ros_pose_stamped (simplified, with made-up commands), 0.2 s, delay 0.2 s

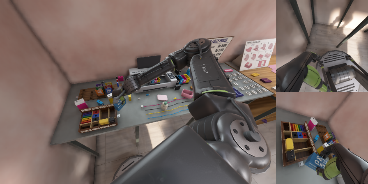R 455 -137 926, 0 0 -100, 92 39 0, 30, tips 15 24 124, 24 69 125, 6 69 125, -10 42 56, -22 42 51. L 109 186 631, -40 -54 -74, -85 -8 52, 96, tips 15 12 123, 21 -106 124, 4 -106 125, -13 -107 122, -28 -104 102. Base. Head -33 48. Camera 87 -43 1417, 57 -36 -74, -54 -84 0
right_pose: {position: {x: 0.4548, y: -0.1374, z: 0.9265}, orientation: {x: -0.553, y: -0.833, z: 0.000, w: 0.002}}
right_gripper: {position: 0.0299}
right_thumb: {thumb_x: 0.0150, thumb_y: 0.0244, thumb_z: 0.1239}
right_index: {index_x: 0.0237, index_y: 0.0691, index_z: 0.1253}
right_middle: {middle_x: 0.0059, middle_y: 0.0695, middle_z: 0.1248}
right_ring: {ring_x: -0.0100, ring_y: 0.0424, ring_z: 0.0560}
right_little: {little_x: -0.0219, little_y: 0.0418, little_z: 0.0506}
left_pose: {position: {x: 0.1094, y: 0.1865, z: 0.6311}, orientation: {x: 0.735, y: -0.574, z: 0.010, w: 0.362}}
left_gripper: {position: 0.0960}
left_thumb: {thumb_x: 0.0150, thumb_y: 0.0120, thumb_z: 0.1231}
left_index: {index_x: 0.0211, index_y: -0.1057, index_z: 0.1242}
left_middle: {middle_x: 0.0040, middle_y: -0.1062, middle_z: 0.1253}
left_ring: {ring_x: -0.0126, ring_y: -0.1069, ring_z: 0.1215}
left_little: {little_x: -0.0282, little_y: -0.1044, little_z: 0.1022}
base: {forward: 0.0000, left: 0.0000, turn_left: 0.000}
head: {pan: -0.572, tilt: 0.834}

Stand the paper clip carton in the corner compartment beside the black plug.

right_pose: {position: {x: 0.4588, y: -0.1108, z: 0.9363}, orientation: {x: -0.416, y: -0.909, z: -0.001, w: 0.002}}
right_gripper: {position: 0.0152}
right_thumb: {thumb_x: 0.0169, thumb_y: 0.0426, thumb_z: 0.1189}
right_index: {index_x: 0.0225, index_y: 0.0595, index_z: 0.1229}
right_middle: {middle_x: 0.0062, middle_y: 0.0614, middle_z: 0.1224}
right_ring: {ring_x: -0.0104, ring_y: 0.0419, ring_z: 0.0566}
right_little: {little_x: -0.0213, little_y: 0.0414, little_z: 0.0508}
left_pose: {position: {x: 0.1093, y: 0.1865, z: 0.6314}, orientation: {x: 0.735, y: -0.574, z: 0.010, w: 0.361}}
base: {forward: 0.0001, left: 0.0000, turn_left: 0.000}
